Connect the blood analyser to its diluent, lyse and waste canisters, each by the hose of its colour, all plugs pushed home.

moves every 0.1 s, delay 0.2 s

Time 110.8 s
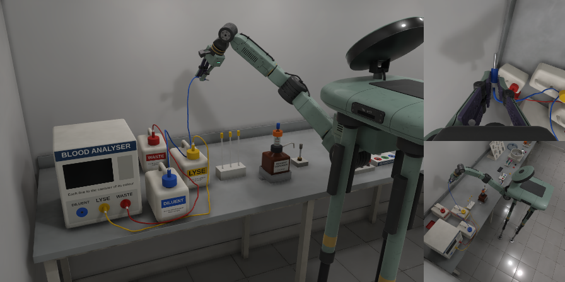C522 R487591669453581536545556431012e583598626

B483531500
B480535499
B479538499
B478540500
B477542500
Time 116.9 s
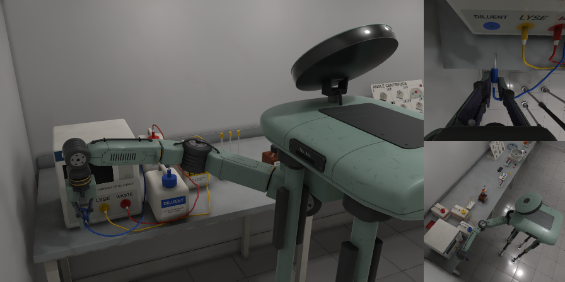C522 R398673499494598517592499540012e486628519

R491506518500500500500
R495501511
hold
hold
hold
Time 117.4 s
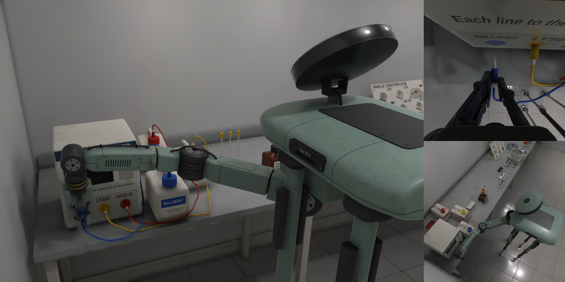C522 R394677507493598517592499540012e485630518

hold
R499500503
R498500506
R496500508
R496500509
R497500508
R498500506
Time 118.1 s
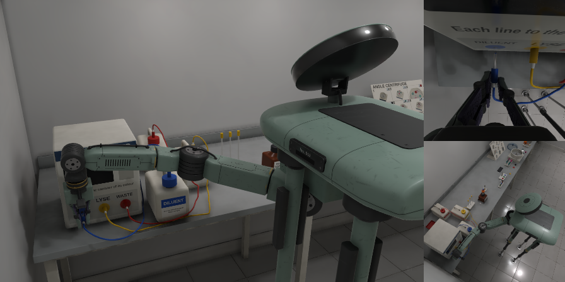C522 R393677509493598517592499540012e484630516

R497500506
R497500506
hold
R500500501
hold
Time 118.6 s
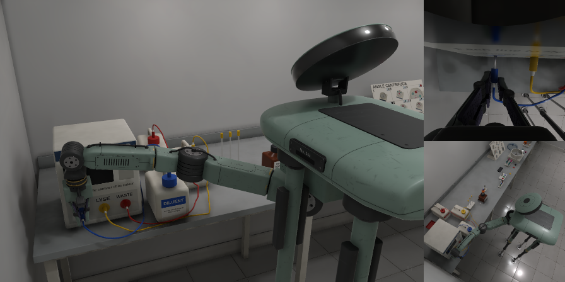C522 R391677513493598517592499540012e484631515

hold
hold
R499500505
R497500511
R497500514501501500500
R497500517503502501500
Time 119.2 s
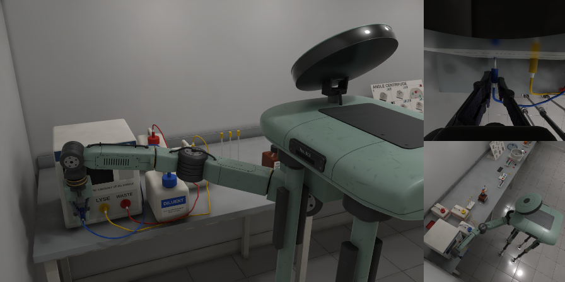C522 R391677513493598517591499540013e484631514

R496501521
R497500521503502501500
R497500524503503501500
R496500528504503502500
R496500531505503502500
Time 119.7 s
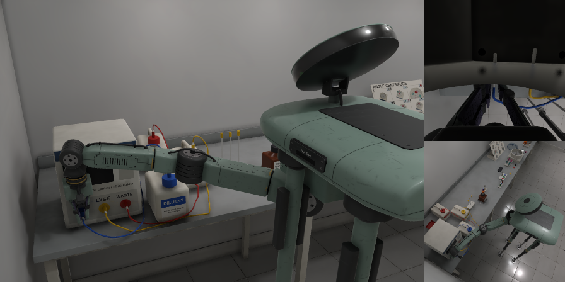C522 R390677516494598516592499540013e483631512

R499499525505504501500
R500499526
hold
hold
R500499518504503501500
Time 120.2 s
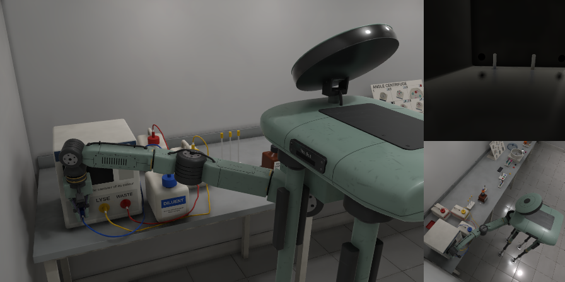C522 R389677518493598517592500539013e483631512

R500500510
R500500504503502500500
R500500500502501500500
R500500500
hold
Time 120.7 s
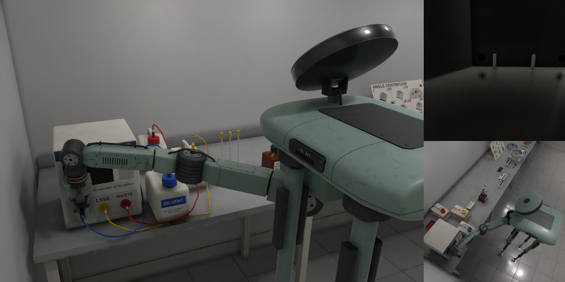C522 R389677518493598518592500538013e483631512

hold
R500500501501500500514
hold
hold
hold
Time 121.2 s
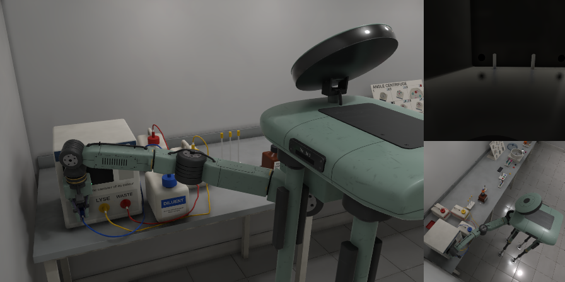C522 R389677518493598519592499539015e483631512

hold
hold
R502494496500500500503
R504484490
R508468487500500500507e506481507
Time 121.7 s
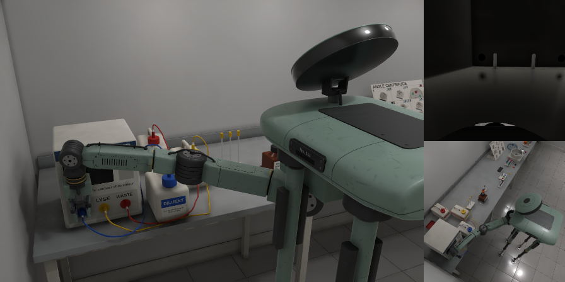C522 R389677517493598519592499538027e483631512

R513454488499500501500e509473514
R518444496498500503504e514469525
R522441507498499504500
R526439517497499506503
R531443521496498507500
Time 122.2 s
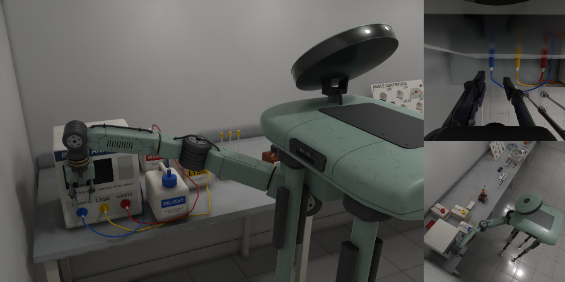C522 R397654514489598518592504539038e489618521

R533450522496498508500e536478550
R532459519496498511500e539483550
R532467515495498512500e543491549
R538469515495497513500e547495549
R545468515496497514500
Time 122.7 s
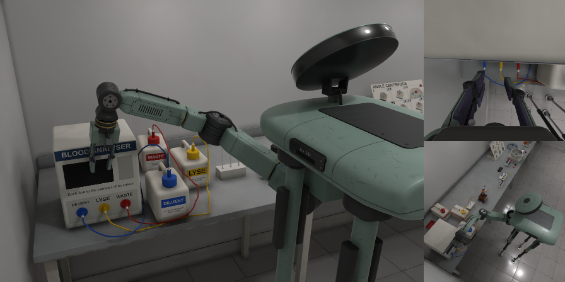C522 R412630523471595511588522542040e507609547

R551469513497498514500
R556471512499499514500
R559474510500499513500e559504534
R562476508501500512500e559504528
R565478507502501510500e558505523
